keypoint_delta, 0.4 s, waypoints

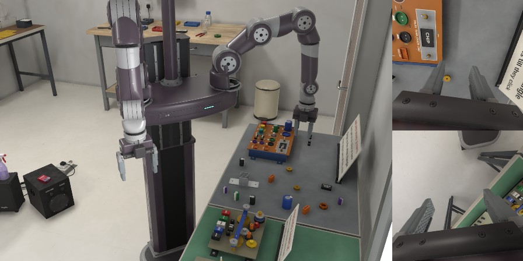R -194 693 1010, 0 100 0, 91 0 40, 94. L 454 800 1447, 0 100 1, 90 0 -43, 46. Base. Camera 938, -1 47 88, 100 1 0

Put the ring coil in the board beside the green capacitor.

R500500499500501501500500501 L505502354500499498500500498 B500500500
